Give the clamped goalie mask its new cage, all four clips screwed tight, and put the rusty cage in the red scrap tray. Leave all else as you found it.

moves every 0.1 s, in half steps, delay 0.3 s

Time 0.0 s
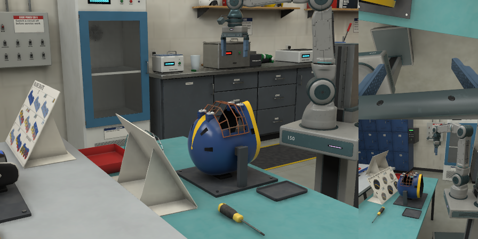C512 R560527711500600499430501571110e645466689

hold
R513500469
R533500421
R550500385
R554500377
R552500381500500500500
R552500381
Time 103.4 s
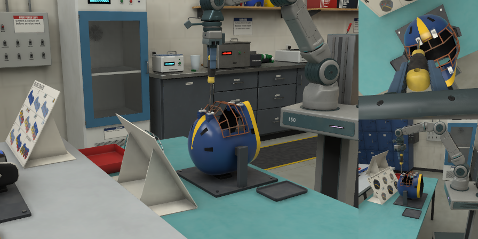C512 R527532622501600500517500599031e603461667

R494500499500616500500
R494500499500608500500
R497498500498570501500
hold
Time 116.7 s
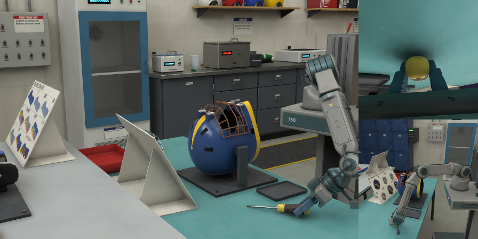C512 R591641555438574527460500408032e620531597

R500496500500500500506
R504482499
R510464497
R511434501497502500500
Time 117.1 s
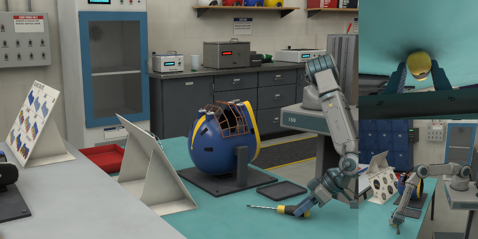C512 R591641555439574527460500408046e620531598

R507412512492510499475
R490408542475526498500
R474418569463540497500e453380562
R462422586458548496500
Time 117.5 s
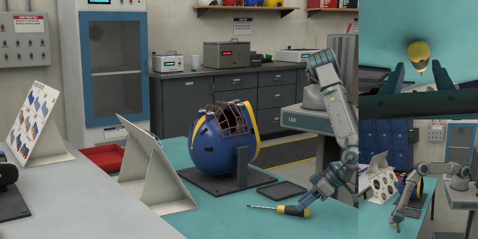C512 R593631555439575526459499409041e620519600

R462424589458552493500
R463424590460556492500
R460424590460558492500
R460424590462560492500
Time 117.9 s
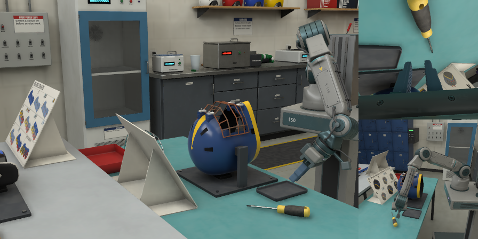C512 R587611572449584521431475432021e611493615

R463424590465560490500
R463424590469560487500
R462424589470560489500
R462424589473562489500e511438610
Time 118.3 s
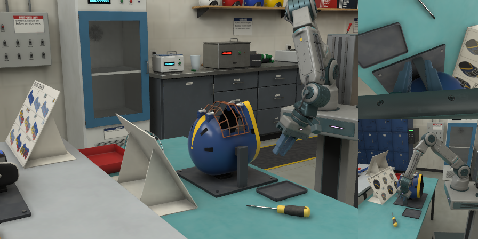C512 R579595590462591515409466475021e608472637

R463422590474564485500
R458416600475570482500
R456414607476574481500
R459422601480572483500
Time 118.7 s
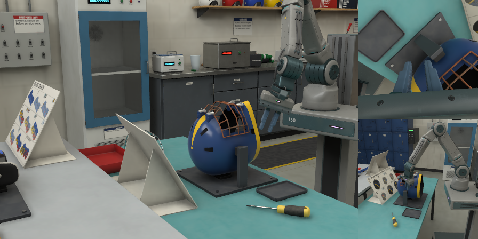C512 R572581606474596510406472519021e611458660

R463438590486564483500
R466458581489554483500
R468478574493546485500
R477508550495530491500
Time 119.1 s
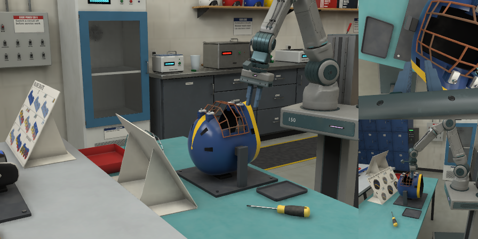C512 R562562630491600503430492571021e620451677

R489532525499514496500
R498532507
R498518501500502500500
R500508503
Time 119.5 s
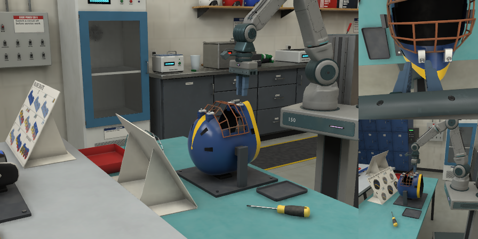C512 R558562641499600499448500586021e618451680

R500502503500500500500
R500500500
hold
R500502500
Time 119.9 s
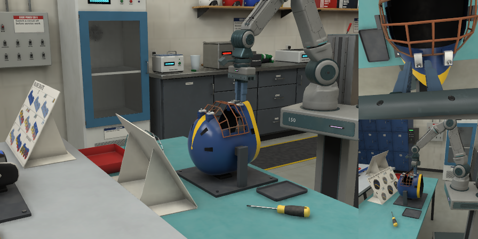C512 R558565641499600499449500586021e617452680

R500508500502500499500
R501514502
R500516500
R500514500
hold
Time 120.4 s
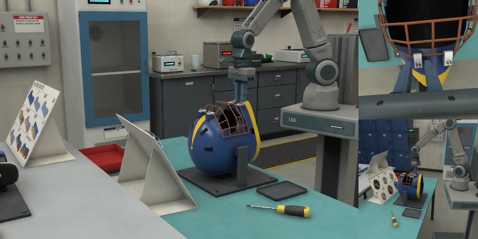C512 R558566641500600500449500586021e616453680

R502502499500498500496
hold
R500500500500500500496
hold
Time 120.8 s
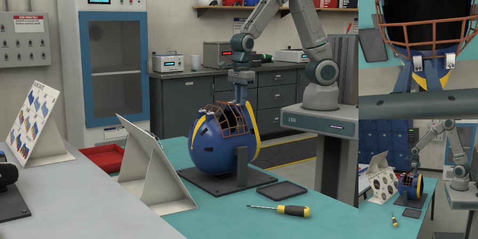C512 R558568641500600500449500586017e615453680

R500500500500500500496
hold
hold
R500498500
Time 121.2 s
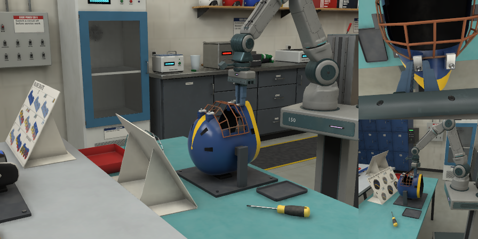C512 R558568641500600500449500586013e615453680

R500496500
R500496500
R500498500500492500500
R500498500502452499500
R500500500502410499500
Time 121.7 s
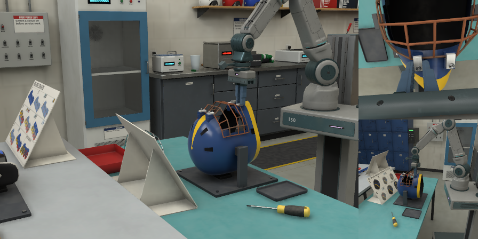C512 R558568641500600500449500586013e615453680

R498500501500388500500e486504524
R500500503500384500500
R500500503502382499500
R500500500502382499500
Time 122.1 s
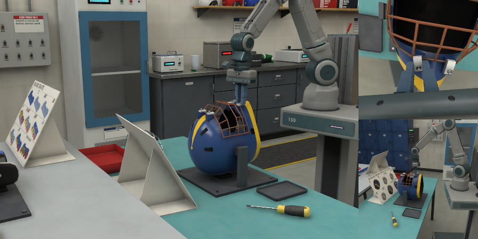C512 R558568641500600500411500546013e613453682

R500500500502384499500
R500500500500392500500e485508528
R497502503500430500500
R497502505500474500510
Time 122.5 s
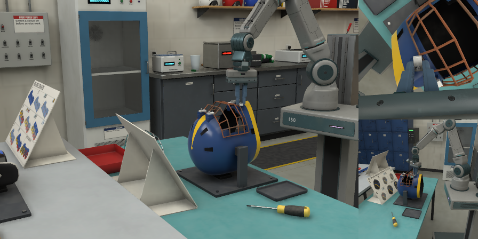C512 R558568641500600500404500472013e611454687

R497502505501496502507
hold
hold
R502496499
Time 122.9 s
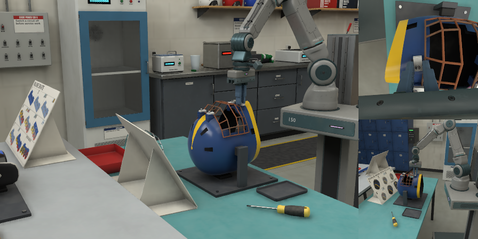C512 R557568642500600500424500435020e609455690

R500486500
R500474503500508500500
R493480511500548500500
R488492520500592500500
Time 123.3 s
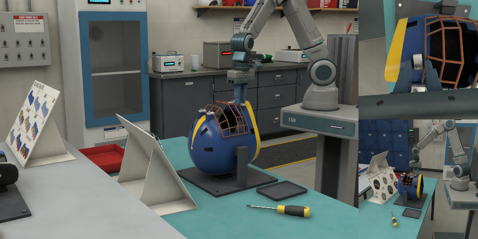C512 R557567642500600500423500436020e610455690

R484500524498614501500
R485500526498618501500
R486500527498616501500
R483502527498616501500
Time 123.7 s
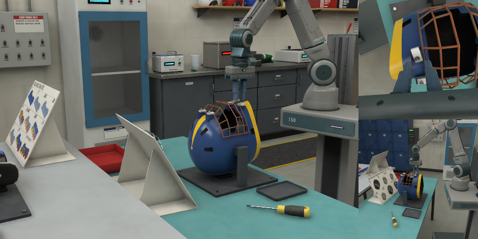C512 R556564645500600500403500475020e613453688

R482502525498618501500
R485500523500610500500
R492500515500568500500
R497500505500526500500
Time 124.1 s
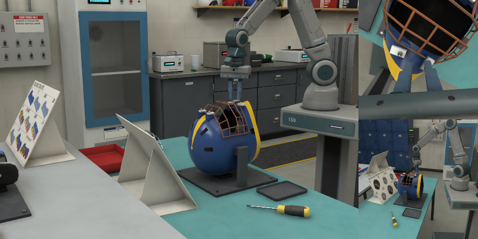C512 R552565651500600500418500558020e615453685

hold
hold
R503510500500498500500
R504518502
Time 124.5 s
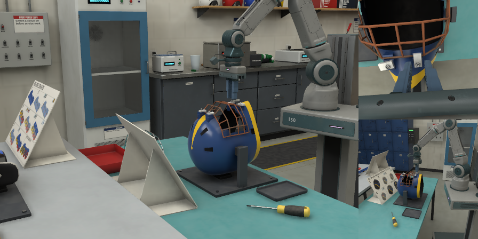C512 R551565653500600500449500586020e615453684

R503518500
R500512500
R500506500
R500504500498500501496
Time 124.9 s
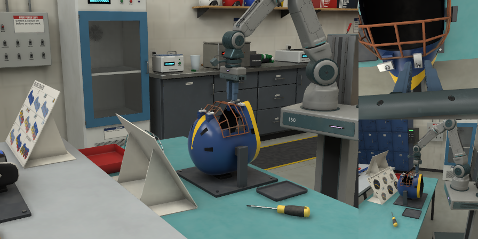C512 R551567653500600501449500586020e613453684

hold
R500500500500500500496
hold
R500500500500500500496
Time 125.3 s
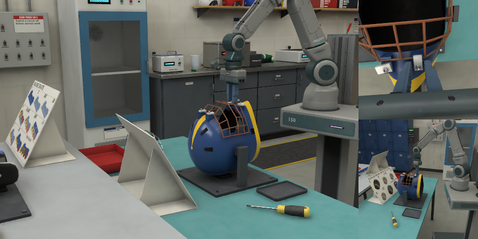C512 R551569653500600500449500586016e613453684

hold
R500498500
R500496500
R500494500
hold
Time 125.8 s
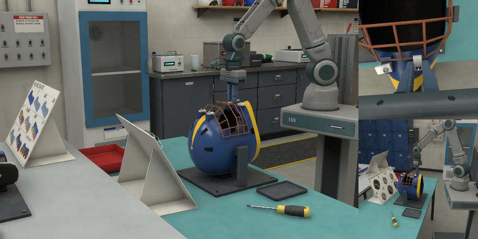C512 R551568653500600500449500586013e613453684

R500498500500492500500e498502510
R500498500500452500500
R500498500502408499500
R500498500502386499500
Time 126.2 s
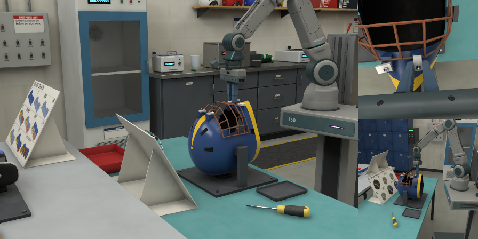C512 R551568653500600500443500582013e613453684

R500498500502384499500
R500498503502384499500
R500498503502382499500e487506531
R500498500502382499500
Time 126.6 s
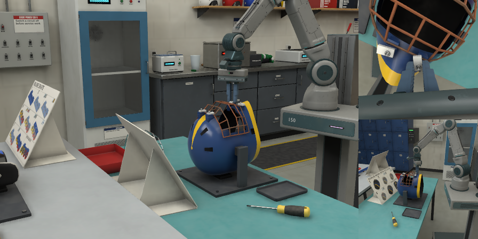C512 R551568653500600500403500526013e611454688

R500498500500390500500
R500500503500432500500
R498500504500474500510
R498500504500496500507
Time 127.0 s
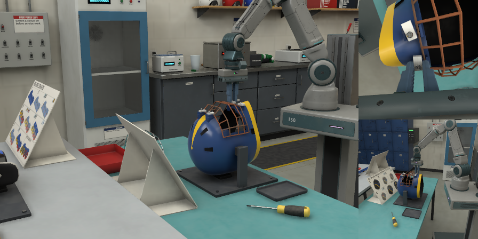C512 R551568653500600500421500439013e609456694

hold
hold
R500498500
R500486500
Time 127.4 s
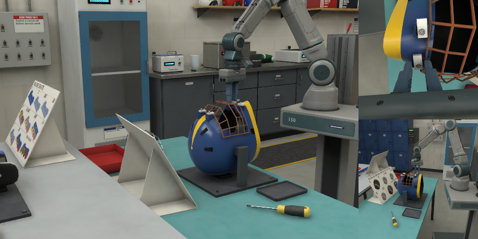C512 R551568654500600500424500435020e608456696

R497474497500506500500
R483472488500538500500
R462480477500572500500
R445490465497594500500
R437496459498600501500
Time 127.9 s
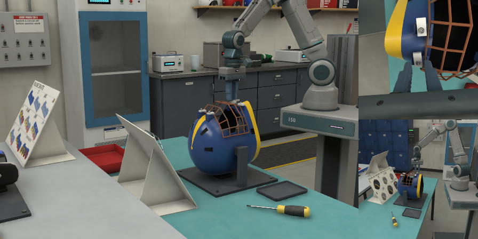C512 R549563653500600500417500444020e610455694

R433498457498600501500
R433500457500600500500
R434504458498600501500
R436508460498596501500e454536460
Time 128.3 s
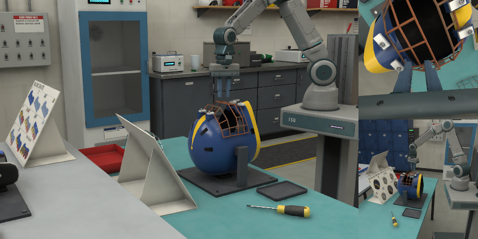C512 R538562646500600500400500503020e601459687

R441526463498588501500e452540462
R450542468498576501500e455542462
R472534482500546500500
R491512495
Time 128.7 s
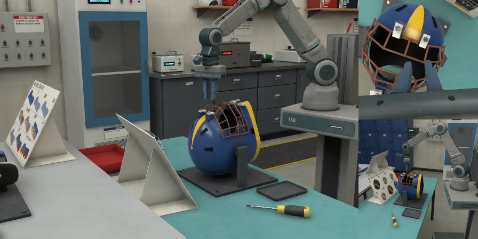C512 R524564638500600500426500568020e591467678

R500498500500502503500
R500498500
R500500500500500500500
hold
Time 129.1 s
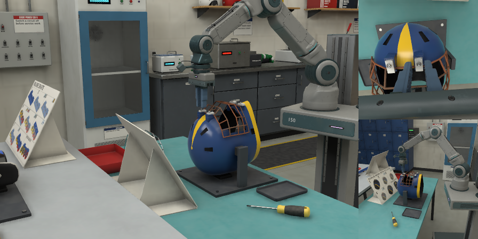C512 R519569634500600500448500586020e588471675

hold
R500512500
R500522500
R501522502
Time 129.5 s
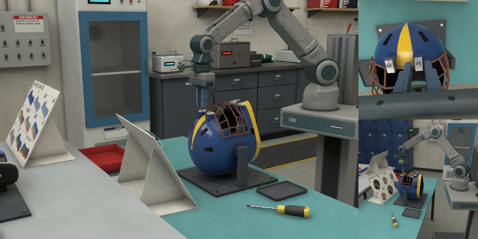C512 R519569634500600500448500586020e588471675

R500514500
R500506500
R500502500498502501496
hold
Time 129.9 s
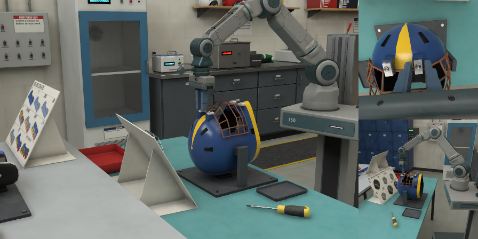C512 R519573635500600500448500586020e586472674

R501500502500500500496
hold
R500500500500500500496
R500500500500500500500
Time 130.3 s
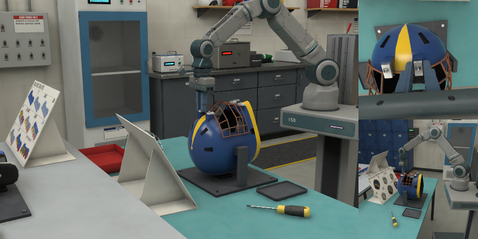C512 R519573635500600499449500586014e587472674

hold
R500498500
R500496500
hold
R500498500500492500500
R500498500500452500500
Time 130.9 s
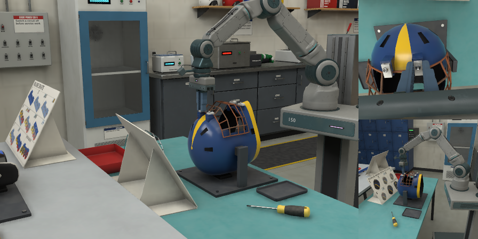C512 R519573635500600500449500586013e587472674

R500498500502408499500
R500500500502388499500
R498500501500384500500
R500500500500384500500e483512535
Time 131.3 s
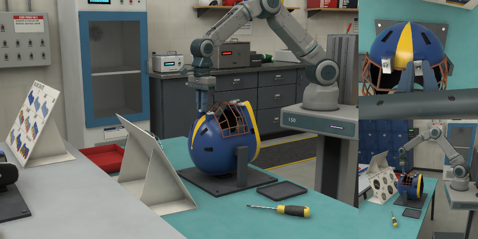C512 R519573635500600500423500564013e586473677

R500500500500382500500
R498500501503382500500
R500500500503392500500
R502500496500432500500
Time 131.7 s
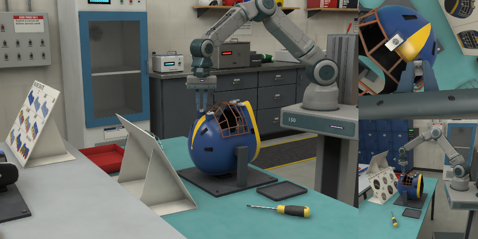C512 R519573635500600499404500472013e582475684

R502500496500474500510
R502502496500496500507
hold
hold
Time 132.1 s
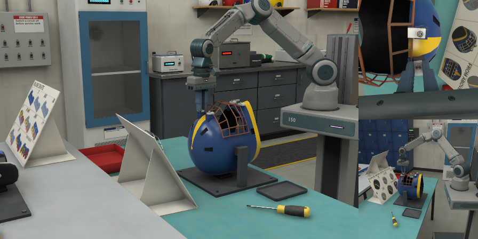C512 R519573634500600500423500436021e580477687

R501496502
R500484500
R502474499500508500500
R507480489500548500500e511488488
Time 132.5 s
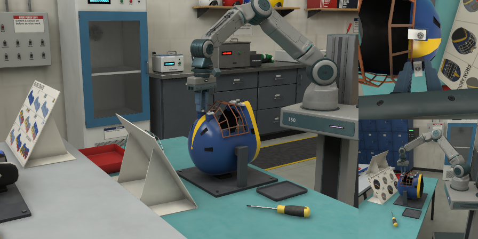C512 R520573634500600500423500436020e580477687

R513494479498590501500
R517502473498612501500
R515500474498616501500
R515500474497618500500
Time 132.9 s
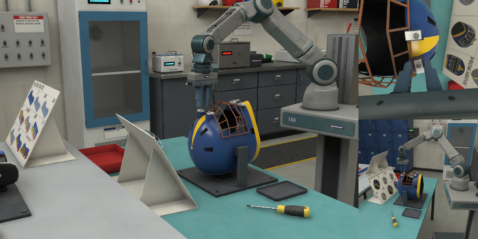C512 R521569632500600500406500465020e583474684

R515500474499618498500
R515502474500618500500
R514500476498610501500
R510500487498570501500
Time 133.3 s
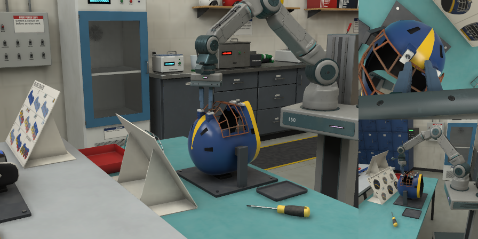C512 R524570626500600500418500558020e587471674

R505500496
hold
hold
R499510498
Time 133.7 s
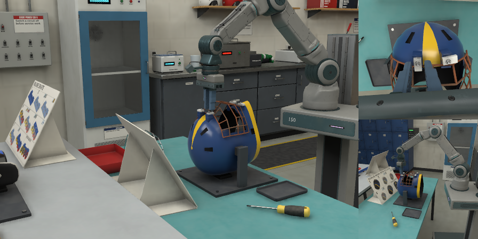C512 R526570623499600500449500586020e590469669

R499518498500500497500e487512503
R499520498
R498514501500500500500
R500506500
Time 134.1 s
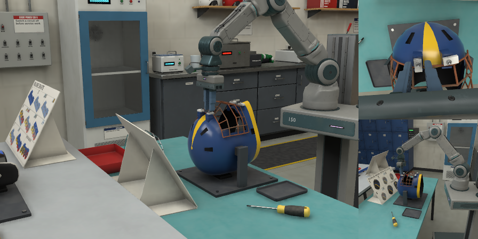C512 R526572623500600500449500586020e589471669

R502502499500500500496
hold
hold
R500500500500500500496
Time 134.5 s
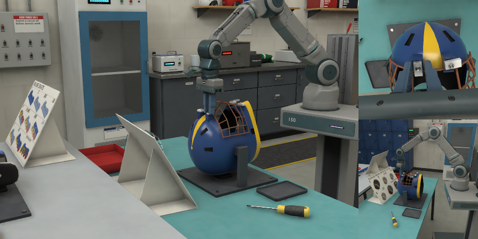C512 R526574623500600500449500586019e588472669

hold
R500500500500500500496
hold
hold
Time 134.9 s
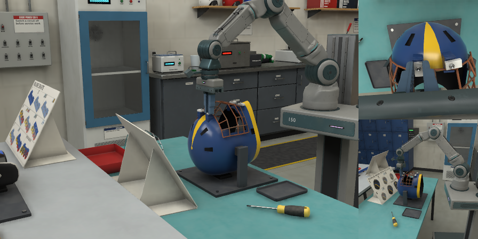C512 R526574623500600500449500586013e588472669

hold
R500498500
R500496500
R500494500
R501496502500492500500
R500498503500452500500
R498498501500408500500
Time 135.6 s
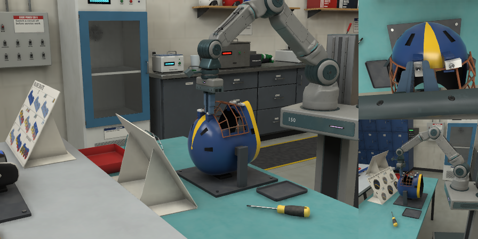C512 R526573623501600500448500586013e588471669

R498498501501388502500
R498498501503384500500
R500498500503382500500e478514534
R498498501502382499500
